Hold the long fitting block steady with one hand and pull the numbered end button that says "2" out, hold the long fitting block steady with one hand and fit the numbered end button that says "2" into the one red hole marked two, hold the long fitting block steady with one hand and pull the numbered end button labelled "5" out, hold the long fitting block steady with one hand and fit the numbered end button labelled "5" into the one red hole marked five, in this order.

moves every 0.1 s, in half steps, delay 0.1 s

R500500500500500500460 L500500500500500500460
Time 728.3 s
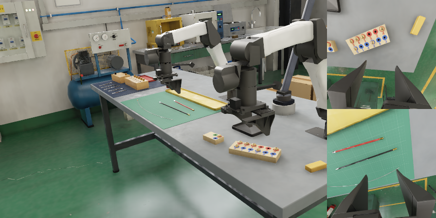C518 R506593589500600500539500408075 L564593452499600500539500408075

R508502483496498500460 L500502500498496501460
R519504460490496498460 L501504502498490501460
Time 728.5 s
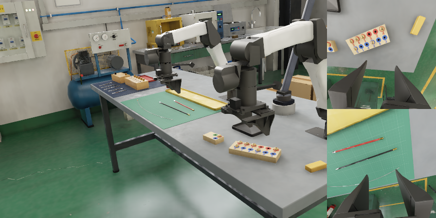C518 R506593589500600500539500408071 L564593452499600500539500408073

R533506429482494499460 L504506505497484503472
R544506400478490499469 L505508506494478505500
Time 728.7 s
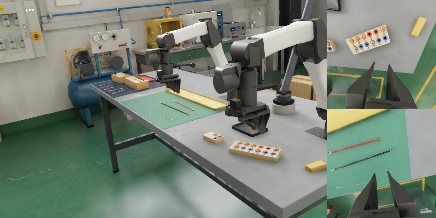C518 R509594584501600496540496409020 L565593452499600500543500410035

R551508386473490499500 L505510506493474508500
R555508380472490497500 L503510507493472508500
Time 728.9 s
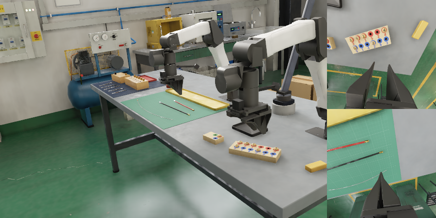C518 R513594574501599488544489411000 L565594453498600498549499413035

R555506382475490498500 L504510509494472507500
R555506382475490498500 L504512509494472505500
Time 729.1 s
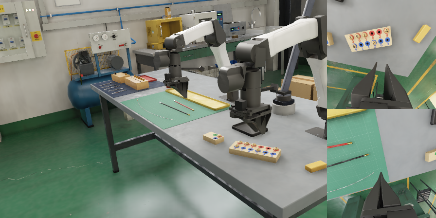C518 R517595566502598482546483413000 L565595453496600496555499416023

R554508383475490498500 L504514509494472505500
R555510382475490498500 L503514507492472506500
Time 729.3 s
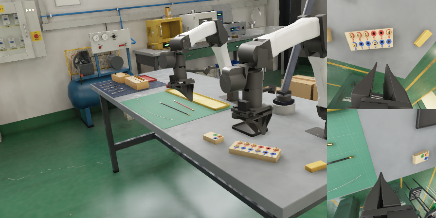C518 R523596553504596472549474417000 L566596455495600493564498423023

R553512385477490498500 L505514506493472508500
R551514386477490498500 L505514506493472508500
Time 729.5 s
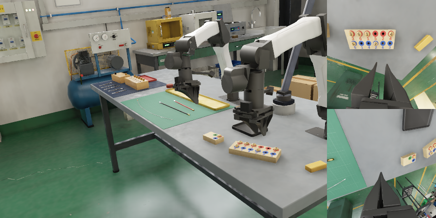C518 R528597542505593465552467421000 L567598455494599490570498429023

R551514386476490496500 L504514509494472507500
R553510385474490497500 L502512510494472505500
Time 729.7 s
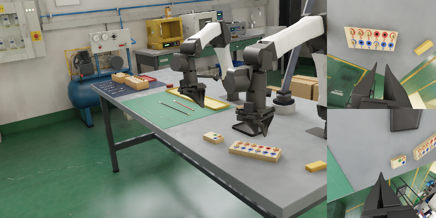C518 R533598531507590458555461426000 L567599456492599488576498435023

R554510383474490497500 L503512507494472505500
R550512380474488497500 L503514505492472506500
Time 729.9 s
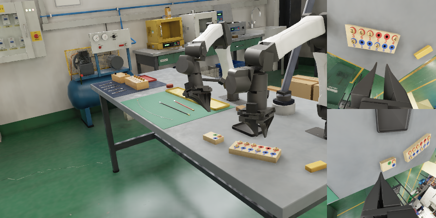C518 R538599521510587451557455431000 L568600457492599486582498442023

R551514377472488497500 L503514505493472508500
R551512377472488497500 L503512505493474508500
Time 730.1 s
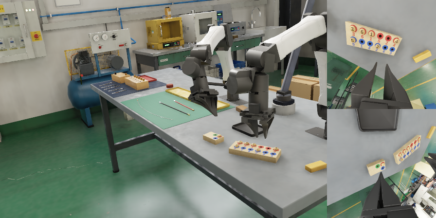C518 R541600512512583446558450436000 L568601457492598483586498448023

R552512379470488496500 L502510504494476505500
R552512383468486497500 L501508502495480504500
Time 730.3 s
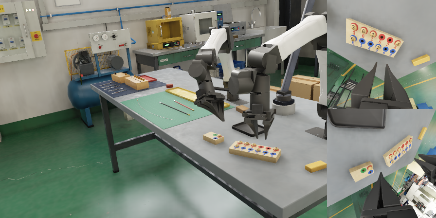C518 R546601501515578439560444443000 L568603458491598481590499456023

R546512399468486497500 L500504500497486503500
R534510420472488497500
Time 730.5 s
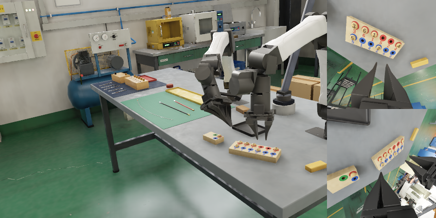C518 R552603488519570431563437454000 L569604458492597478593500463023

R522506448481492498500
hold
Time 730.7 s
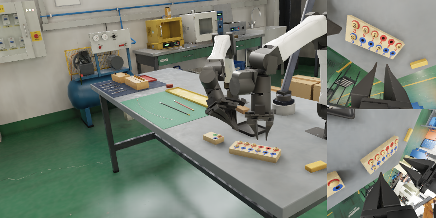C518 R555604481522563426564433462000 L569604459492597478593500464023

R505500491
R503500497499498498500
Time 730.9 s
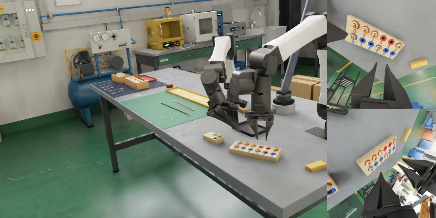C518 R556604479523562425564432463000 L569604459492597478593500464023

hold
hold
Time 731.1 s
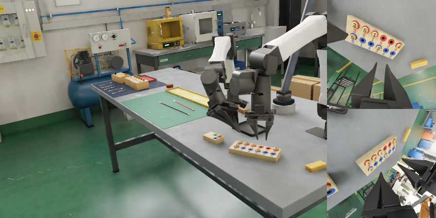C518 R556604479523562425564432464000 L569604459492597478593500464023

R504504494499500498500 L497506503
R509512487 L496514511497498503500
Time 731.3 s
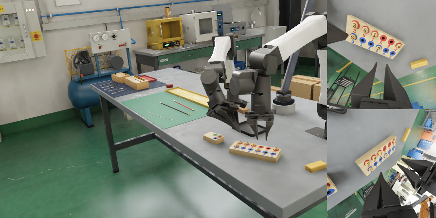C518 R556604479523562425564432464000 L569604459492597478593500464023

R511520477498498496500 L494524516
R516528468497498497500 L492532521498498505500
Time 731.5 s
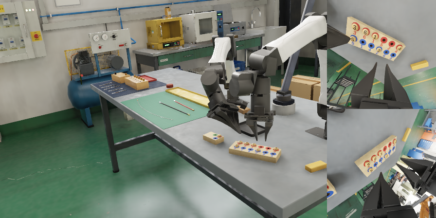C518 R557605478524561425564432464000 L568606460491597478593500464023

R516528468497498497500 L491534519
R512526474497498497500 L493530514497498503500
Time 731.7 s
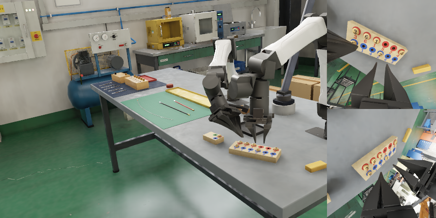C518 R558608475525561424563431465000 L568609462490597478594501465023

R505518482498498496500 L495522509
L497512503
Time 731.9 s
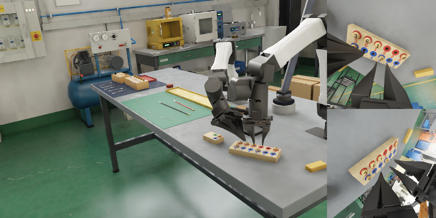C518 R559610473526560424563430466000 L567611463489597477594502465023

hold
hold
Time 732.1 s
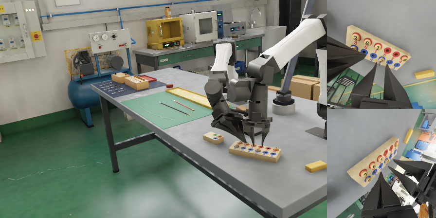C518 R559610472526560424563430467000 L567612464489597477594502465023

R502502499 L497504499
R504512500 L498510501500498500500
R504522500 L498514501
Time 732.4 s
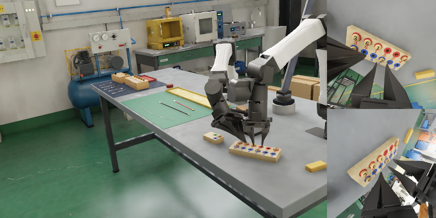C518 R559611472526560424563430467000 L567612464489597477594502465023

R503526501 L498514501
R503524503502502499500 L497512499
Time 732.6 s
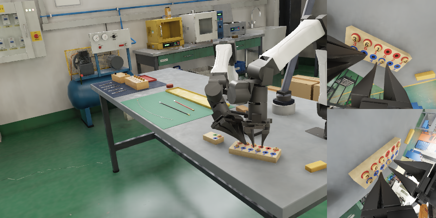C518 R559613472526560424563430467000 L567614464490597477594502465023

R503540516513504500500 L497510499
R501564535525506502500 L498508501
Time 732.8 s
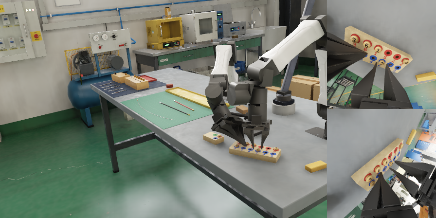C518 R560615473526560424563430466000 L567615464490597477594502465023

R497588556537506503500 L498508501
R497614579551508505500 L498508501
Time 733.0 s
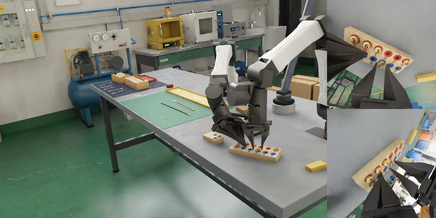C518 R560616473526561425563430465000 L567615464490597477594502465023

R496634601563508508500 L497508499
R496650619573508510500 L497510499
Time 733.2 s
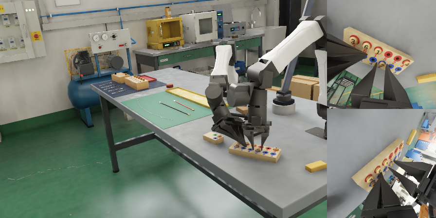C518 R560617474526561425563431464000 L567616464490597477594502465023

R494648620573508510500
R494640620573508510500 L498506501501498502477
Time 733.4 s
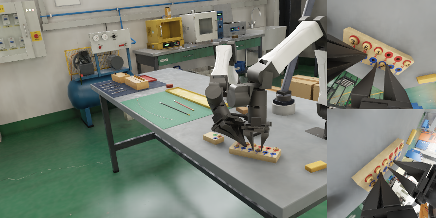C518 R560619474526563426562431463000 L567616464490597477594502465023

hold
hold
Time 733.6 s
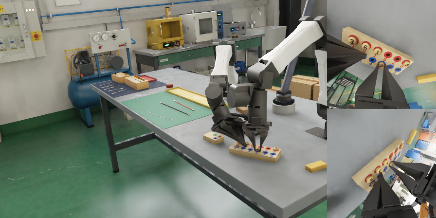C518 R560619474526563427562431463000 L567616464490597477594502466013

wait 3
L491498500499498503500
L487492500498498505500
L484488499497498508500
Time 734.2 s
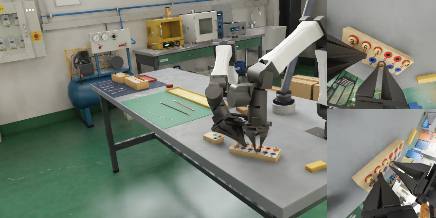C518 R560619474526563427562431463000 L567616464490597476594502466013

L481486498
L483484497
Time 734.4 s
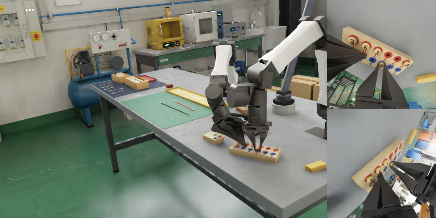C518 R560619474526563427562431463000 L567616464489596476594502466013

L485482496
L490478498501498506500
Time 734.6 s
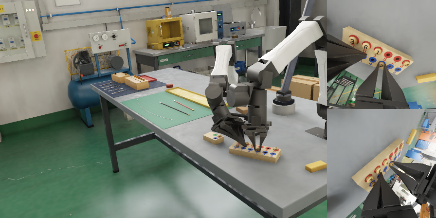C518 R560619474526563427562431463000 L567616464490596476594502466013

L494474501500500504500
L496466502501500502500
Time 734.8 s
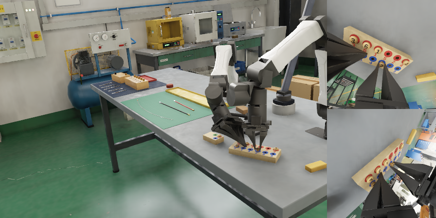C518 R560619474526563427562431463000 L567614464489596476594502466013

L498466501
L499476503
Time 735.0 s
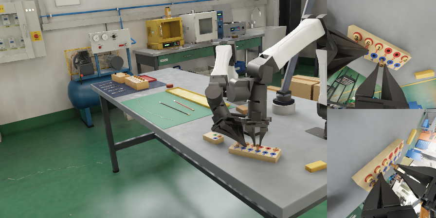C518 R560619474526563427562431463000 L567611464489596476594502466014

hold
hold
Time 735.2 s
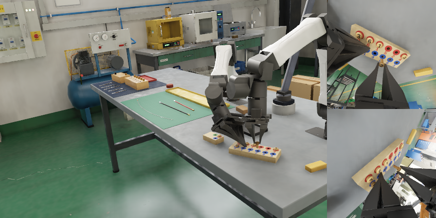C518 R560619474526563427562431463000 L567609464489596476594502466014

hold
L511496506
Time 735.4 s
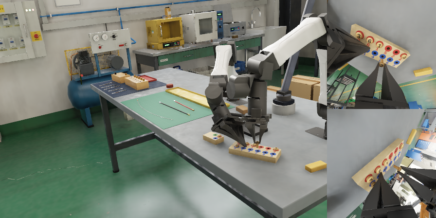C518 R560619474526563427562431463000 L567609464489596476594502466013

L522496510502500499500
L535498514
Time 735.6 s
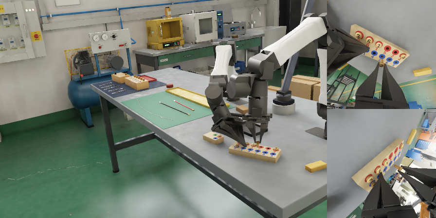C518 R560619474526563427562431463000 L567609464489596476594502466013

L542500518
L542498518
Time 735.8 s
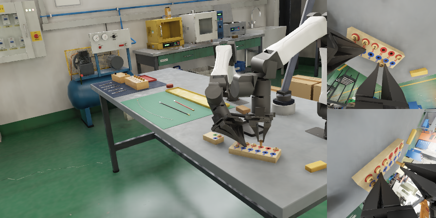C518 R560619474526563427562431463000 L571609465489597476594502466013

L534500515
L519506507
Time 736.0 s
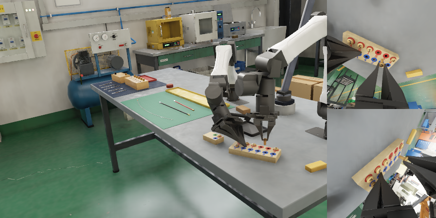C518 R560619474526563427562431462000 L575609467489597476594502466013

L509514500
L501514497
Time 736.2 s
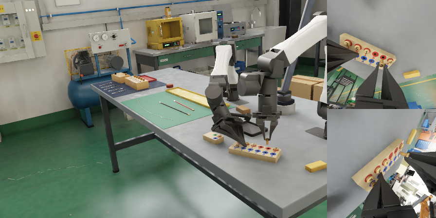C518 R560619474526563427562431462000 L576609467490597477594502466013

L498510496499500503500
L499508498
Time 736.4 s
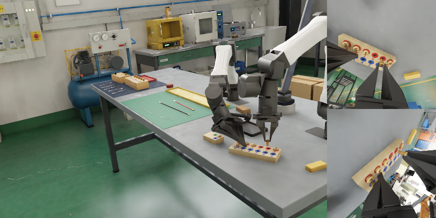C518 R560619474526563427562431462000 L576611467489597476594502466013

hold
hold
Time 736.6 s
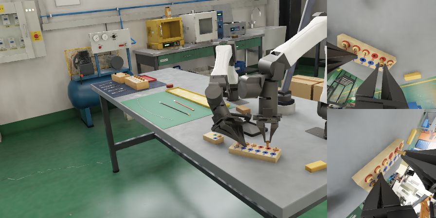C518 R560619474526563427562431462000 L576611467489597476594502466013

hold
L500500496500500500500
L499502494
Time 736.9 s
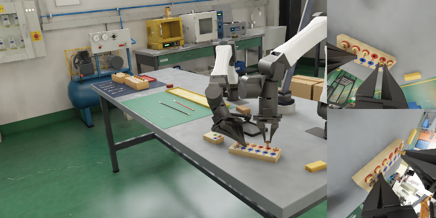C518 R560619474526563427562431462000 L577611467489597476594502466013

L499504494
L498506496500502500500
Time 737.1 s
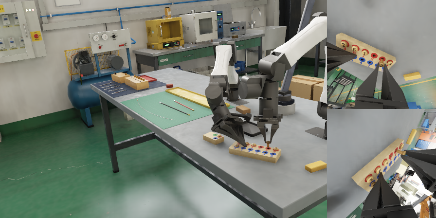C518 R560619474526563427562431462000 L577612466489597476594502467013

L499508498
L498510501
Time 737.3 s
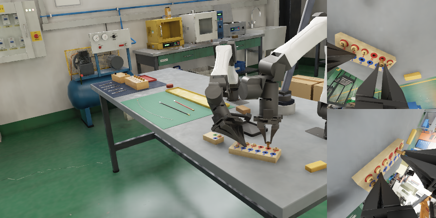C518 R560619474526563427562431462000 L577612466489597476594502466013

L498510501
L499508498
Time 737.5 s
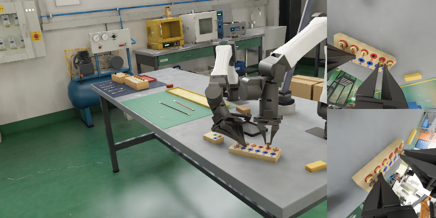C518 R560619474526563427562431462000 L577613466490597476594502466013

hold
L497504499
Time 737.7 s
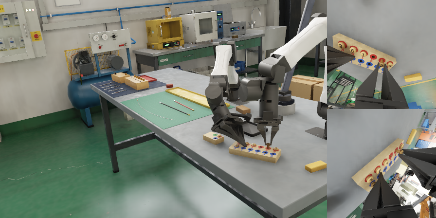C518 R560619474526563427562431462000 L577613466490597476594502466013

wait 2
L497508499
L497514499500500500500
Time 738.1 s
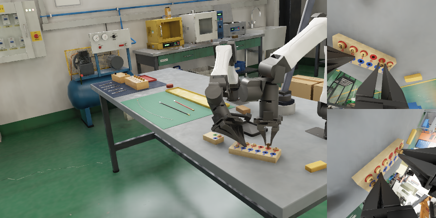C518 R560619474526563427562431462000 L577614466490597477594502466013

L497518499
L497520499
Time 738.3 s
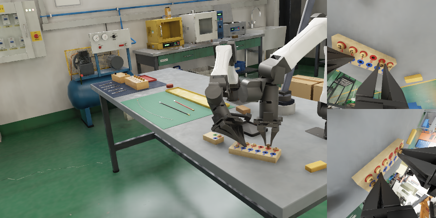C518 R560619474526563427562431462000 L577615466490597477594502466013

L497522499
L497522499
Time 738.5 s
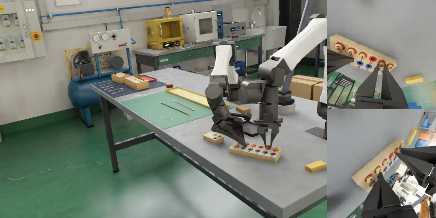C518 R560619474526563427562431462000 L577616466490597477594502466013

L497520497
L497516497
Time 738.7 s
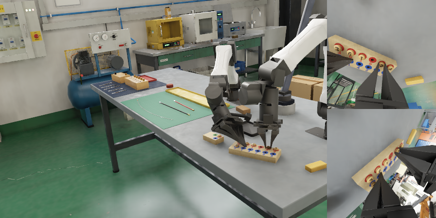C518 R560619474526563427562431462000 L577616466490597477594502466013

L494500496
L495492498
